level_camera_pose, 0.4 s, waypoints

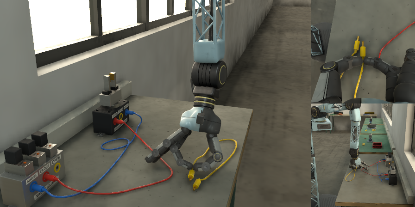R 102 490 816, -19 88 -44, -96 -8 26, 0, tips 0 -13 157, 30 120 162, 0 10 159, -30 119 162. Camera 514, 0 34 94, 100 0 0
R526623454481588456404492526000t500500500i500500500m500500500r500500500

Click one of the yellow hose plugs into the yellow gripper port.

R526617455481588456404492526000t500501499i500493505m500498499r500491507
